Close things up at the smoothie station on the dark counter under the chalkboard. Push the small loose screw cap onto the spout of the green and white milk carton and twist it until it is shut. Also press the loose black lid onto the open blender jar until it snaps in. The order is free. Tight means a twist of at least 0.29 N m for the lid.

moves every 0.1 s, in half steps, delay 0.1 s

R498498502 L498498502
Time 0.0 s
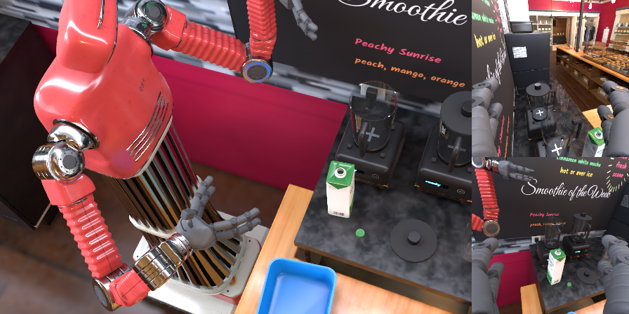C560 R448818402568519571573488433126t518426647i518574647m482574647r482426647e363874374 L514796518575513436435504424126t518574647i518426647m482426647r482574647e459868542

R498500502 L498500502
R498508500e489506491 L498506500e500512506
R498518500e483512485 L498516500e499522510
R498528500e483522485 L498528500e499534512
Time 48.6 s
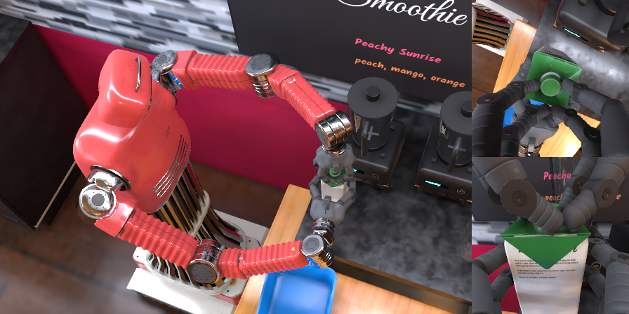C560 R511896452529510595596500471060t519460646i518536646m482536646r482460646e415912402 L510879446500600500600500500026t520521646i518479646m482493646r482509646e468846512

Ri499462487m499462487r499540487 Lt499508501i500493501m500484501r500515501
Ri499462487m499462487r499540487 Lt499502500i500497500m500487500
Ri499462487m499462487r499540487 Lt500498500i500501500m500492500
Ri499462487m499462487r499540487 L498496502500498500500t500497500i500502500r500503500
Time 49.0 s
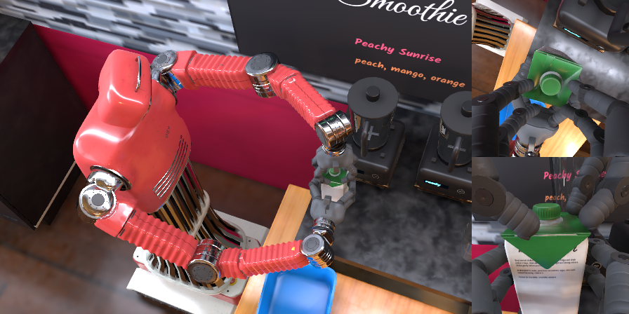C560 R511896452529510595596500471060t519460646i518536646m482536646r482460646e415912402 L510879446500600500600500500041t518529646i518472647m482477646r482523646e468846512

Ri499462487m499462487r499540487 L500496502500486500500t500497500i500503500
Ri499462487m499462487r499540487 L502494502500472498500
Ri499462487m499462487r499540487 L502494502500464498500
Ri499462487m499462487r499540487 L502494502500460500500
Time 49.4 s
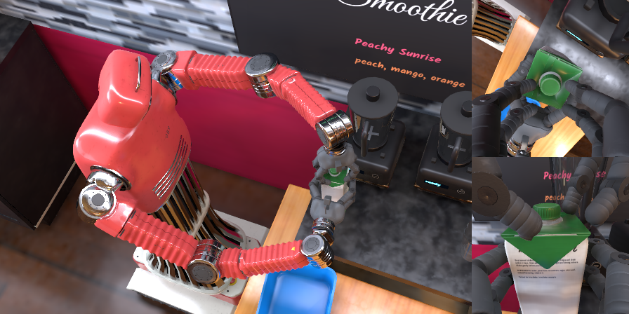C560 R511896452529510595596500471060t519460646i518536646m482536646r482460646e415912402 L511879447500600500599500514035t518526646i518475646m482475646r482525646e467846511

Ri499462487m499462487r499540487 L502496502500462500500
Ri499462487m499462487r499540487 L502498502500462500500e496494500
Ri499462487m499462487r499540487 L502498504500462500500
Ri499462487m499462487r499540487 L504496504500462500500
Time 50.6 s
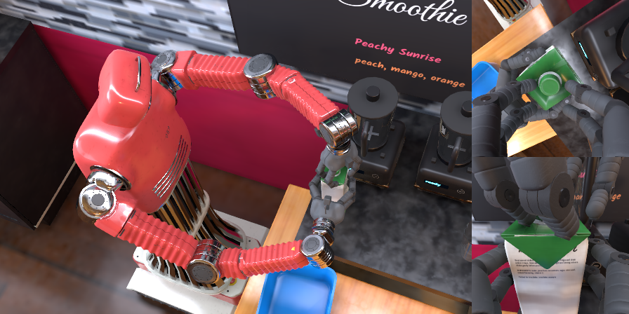C560 R511896452529510595596500471060t519460646i518536646m482536646r482460646e415912402 L513879447499600500584500555034t518525646i518475646m482475646r482525646e467845510

Ri499462487m499462487r499540487 Lm500504500
Ri499462487m499462487r499540487 Lt500496500i500505500m500504500r500495500
Ri499462487m499462487r499540487 Lt500496500i500505500m500504500r500495500
Ri499462487m499462487r499540487 Lt500501500i500500501m500504500
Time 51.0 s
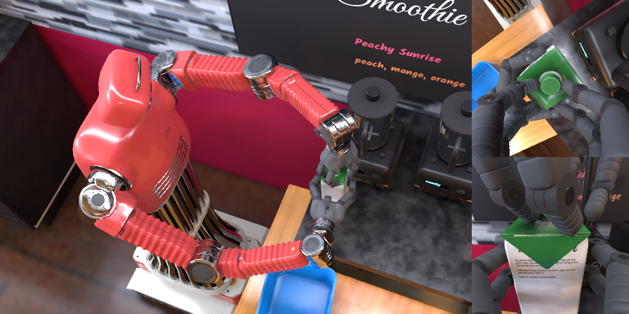C560 R511896452529510595596500471060t519460646i518536646m482536646r482460646e415912402 L513879447499600500584500555025t518520647i518479647m482479646r482520646e466845510

Ri499462487m499462487r499540487 Lt500501500i500499500m500504500r500495500
Ri499462487m499462487r499540487 Lm500504500r500495500
Ri499462487m499462487r499540487 Li500500499m500504500r500495500
Ri499462487m499462487r499540487 Lm500504500r500495500
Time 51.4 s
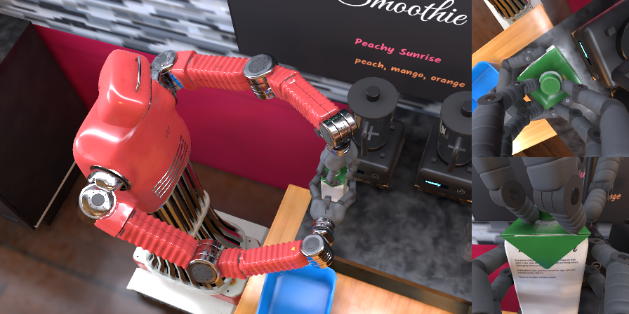C560 R511896452529510595596500471060t519460646i518536646m482536646r482460646e415912402 L513879447499600500584500555027t518521647i518479647m482484646r482514646e466845510

Ri499462487m499462487r499540487 Lm500504500r500495500
Ri499462487m499462487r499540487 Lm500504500r500495500
Ri499462487m499462487r499540487 Lm500504500r500495500
Lm500504500r500495500
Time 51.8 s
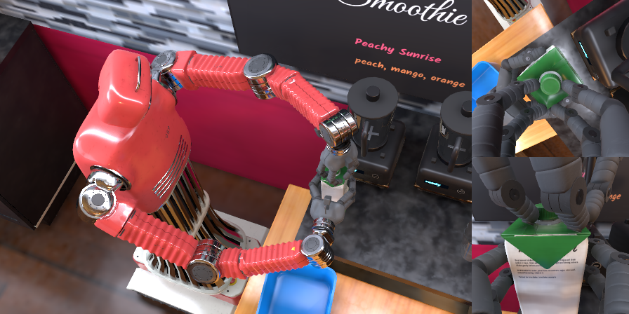C560 R511896452529510595596500471060t519460646i518536646m482536646r482460646e415912402 L513879447499600500584500555026t518521647i518479646m482489646r482508647e466845510

Lm500504500
Lm500505500
L494496500498506498500m500503500
L492496499498520498500t500491497i500512496m500512494r500487493
L492496499500534500500t500481492i500526489m500524485r500474484
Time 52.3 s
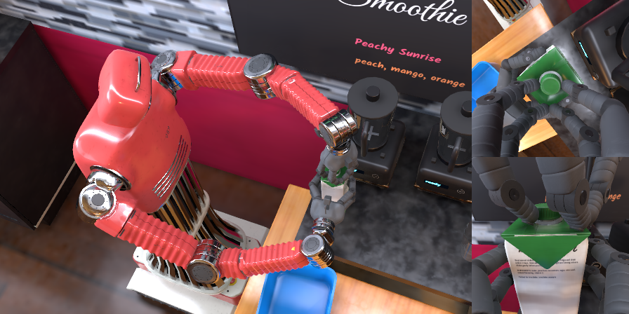C560 R511896452529510595596500471060t519460646i518536646m482536646r482460646e415912402 L512879447500600500584500554026t518521647i518479646m482492647r482506647e467845511

L490496499500538500500t500474487i500536481m500534476r500464474
L490496497500540500500r500465476
L490494499500540500500t500476489i500534482m500532478r500466476
L492494499500534500500
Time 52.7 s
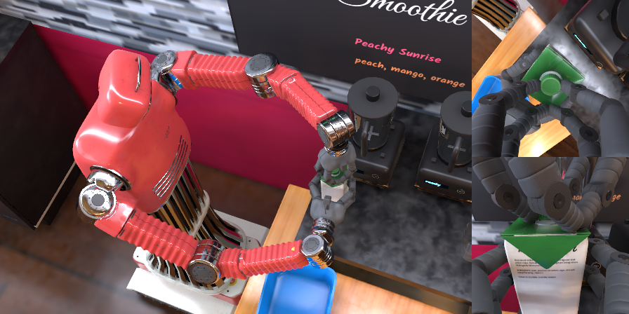C560 R511896452529510595596500471060t519460646i518536646m482536646r482460646e415912402 L511879446500600500595500530020t519518645i518482645m482494645r482504646e467846511

L494494502500518500500
hold
hold
hold
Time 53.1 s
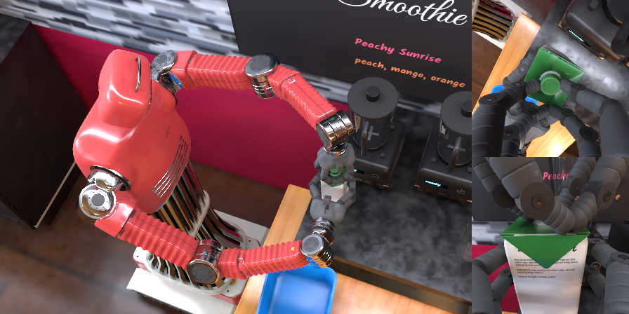C560 R511896452529510595596500471060t519460646i518536646m482536646r482460646e415912402 L511879446500600500599500515020t520518645i518482645m482494645r482503646e467846511

hold
hold
L494494502
L494492502
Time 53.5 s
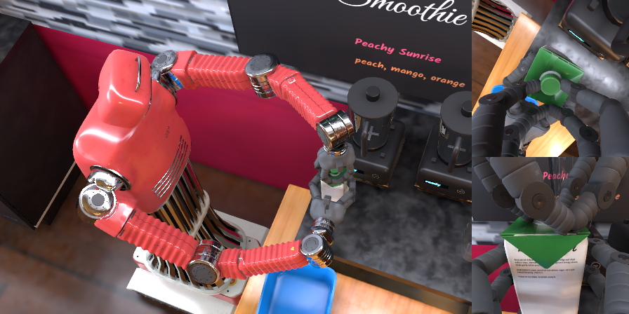C560 R511896452529510595596500470060t519460646i518536646m482536646r482460646e415912401 L511879446500600500599500516020t520518645i518482645m482494645r482503646e467846511

hold
hold
L492494501500518500500t498476489i501533482
L490494501500532500500i501533482
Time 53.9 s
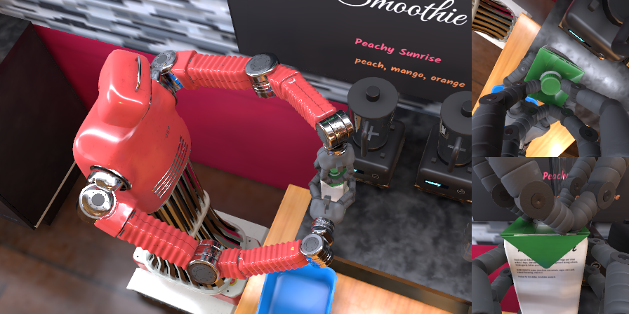C560 R511896452529510595596500470060t519460646i518536646m482536646r482460646e415912401 L511879446500600500599500516020t520518646i518482645m482494645r482503646e468846511

L492494501500526500500i502533482
Li502533482
Li502533482
Li502533482
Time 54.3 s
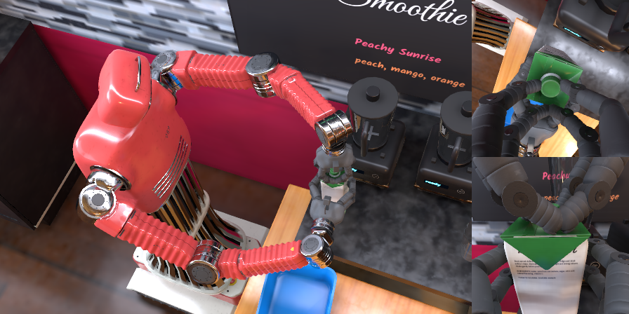C560 R511896451530510595595500470060t519460646i518536646m482536646r482460646e415912401 L510879446500600500600500501020t519518646i518482645m482494645r482503646e468846512

R498498504t500519496i499471492m499471492r499531492 Lt499482492i502526488m500526485r500473484
Rt500507500i500490499m500490499r500511499 Lt500494498i501509497m500509496r500490496
R496496504t500499500i500500501m500500501r500500501 Lt500501500i500500501m500500501r500499500
Ri500501500m500501500r500499500 Li500499500m500499500r500500499
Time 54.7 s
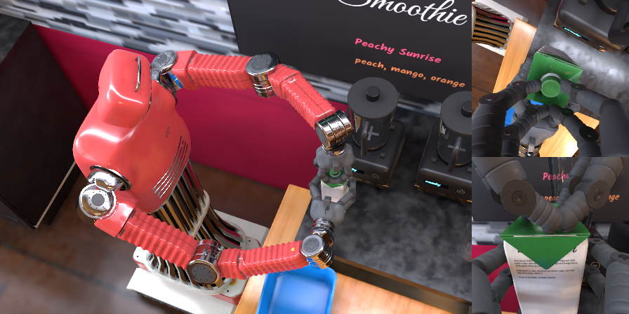C560 R511896451529510595596500471061t519460646i518536646m482536646r482459646e415912402 L510879446500600499600500500021t519519646i518482646m482494646r482504646e468846512

Lr500500499
Rt500500499i500499500 Lt500500499i500500499m500500499r500500499
Rt500498500i500501500m500501500r500498500 Lt500502499i500498499m500498499r500502499
Rt500494500i500508500m500508500r500494500 Lt499506500i500493500m500492500r500508500
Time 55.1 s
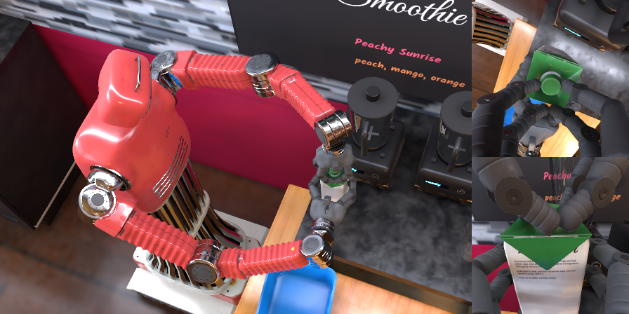C560 R511896452529510595596500471065t519458646i518539646m482539646r482457646e415912402 L510879446500600500600500500025t519521646i518480646m482492646r482506646e468846512

Rt500490501i500513500m500513500r500490500 Lt499510500i500490500m500486500r500514500
Rt500490500i500514500m500514500r500489500 Lt499509501i500493501m500485501r500516501
Rt500494500i500509500m500508500r500493500 Lt500503501i500497501r500513501
Rt500498500i500504500r500498500 Lt500499500i500501500
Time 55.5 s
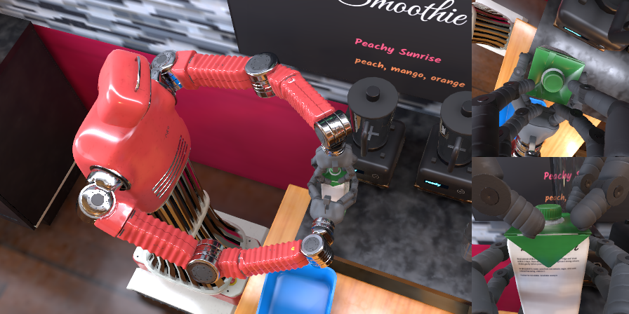C560 R511896452529510595596500471087t519448647i518551647m482551647r482448647e415912402 L509879446500600500600500500043t518530646i518472646m482480646r482518646e468846512

Ri500501500 L498496502t500497500i500502500r500504500
Lt500497500i500503500
Lt500497500
Lt500497500
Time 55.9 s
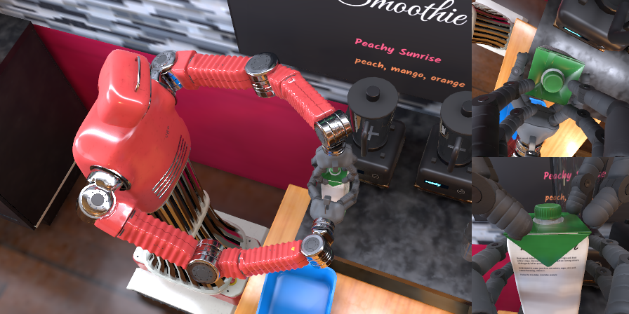C560 R511896452529510595596500471092t519446647i518554647m482554647r482446647e415912402 L510879446500600500600500500040t518529646i518473646m482475647r482526647e468846512

R498496498 L498494502
R493496483 L496484502t500499500
R487494465 L494468504
R480492446 L483454511e494472506
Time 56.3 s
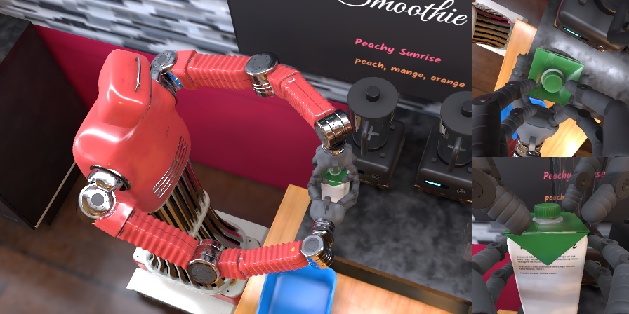C560 R511896450529510595596500471092t519446647i518554647m482554647r482446647e415912401 L510878446500600500600500500036t518526646i518474646m482475647r482526647e467846512

R479490436 L470446522e498464532
R475484428 L455444539e506458557
R476478422 L444446548e503450574
R475472426 L444454546e495446570
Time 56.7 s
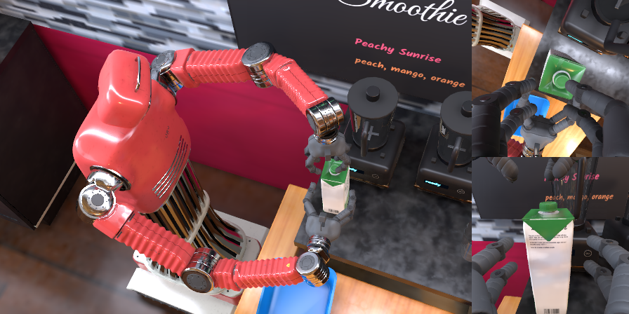C560 R506894437529510595596500471092t519446647i518554647m482554647r482446647e412911394 L504868451500600500600500500036t518526646i518474646m482475647r482526647e467839518

R478472440 L453464535e488452553
R487480465 L472480520e492472527
hold
R500498500 L498498502
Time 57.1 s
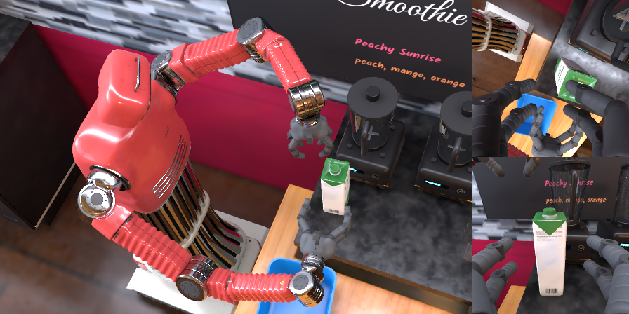C560 R502889424529510595596500471092t519446647i518554647m482554647r482446647e410907388 L495861458500600499600500500036t518526646i518474646m482475647r482526647e465829530

hold
hold
hold
hold
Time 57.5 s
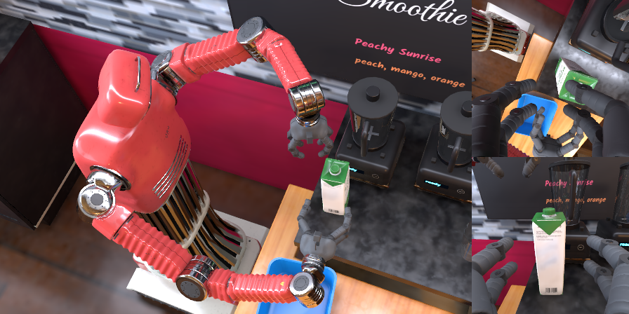C560 R503890424529510595596500471092t519446647i518554647m482554647r482446647e410907388 L495861458500600500600500500036t518526646i518474646m482475647r482526647e465829530

hold
hold
hold
hold
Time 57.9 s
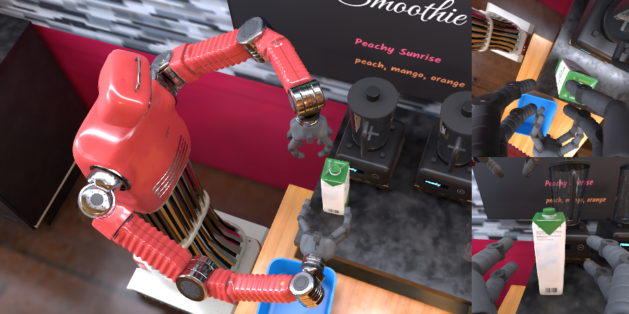C560 R503890424529510595596500471092t519446647i518554647m482554647r482446647e410907388 L495861458500600500600500500036t518526646i518474646m482475647r482526647e465829530

hold
hold
hold
hold
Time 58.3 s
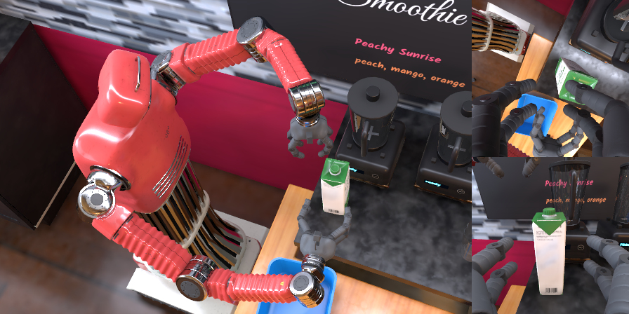C560 R503890424529510595596500471092t519446647i518554647m482554647r482446647e410907388 L495861458500600500600500500036t518526646i518474646m482475647r482526647e465829530

hold
hold
hold
hold
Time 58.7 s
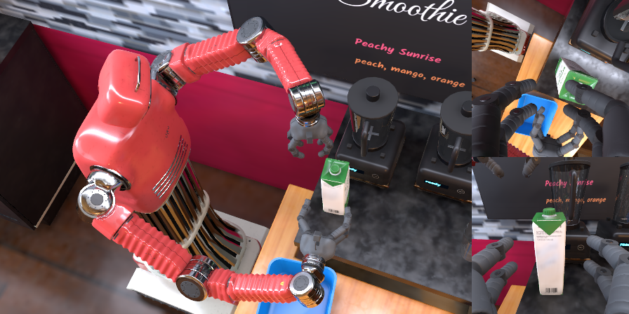C560 R503890424529510595596500471092t519446647i518554647m482554647r482446647e410907388 L495861458500600500600500500036t518526646i518474646m482475647r482526647e465829530

done
